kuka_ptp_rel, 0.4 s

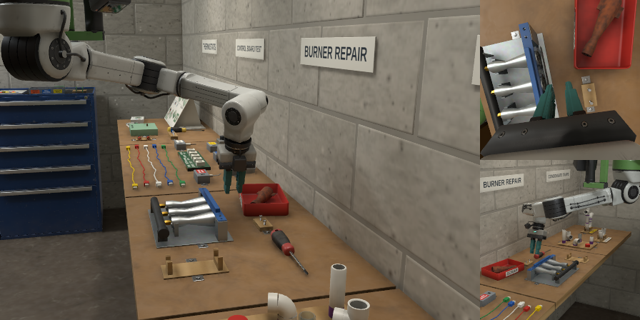R joints -54 81 101 98 -67 -93 45, 778 98 102, -1 30 -95, 100 -1 -1, 23. Torso joints 475. Base. Camera 476 -1125 481, 25 94 -23, 97 -25 1

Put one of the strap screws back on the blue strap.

PTP_REL {A1 2.85, A2 -5.18, A3 -5.07, A4 -15.41, A5 -7.16, A6 8.66, A7 14.38}
SET_torso({t1 -1.2})
